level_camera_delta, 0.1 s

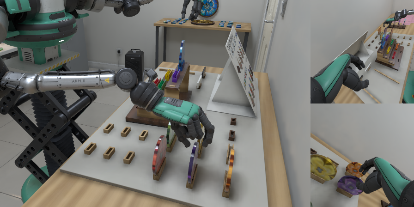R 102 365 507, 35 93 -12, 88 -37 -29, 31, tips 15 24 125, 24 70 125, 7 69 126, -10 41 66, -21 39 60. L 158 186 1272, -31 92 -23, -60 0 80, 40, tips 15 -19 125, 23 -74 125, 6 -74 125, -10 -40 66, -22 -39 59. Base. Camera 501, 0 46 89, 100 -1 0

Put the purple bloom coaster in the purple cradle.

R499518499500499500490t500505500i500496500m500494500r500500500l500500500 L500500500500500500501t500500500r500500500l500500500 B500500500
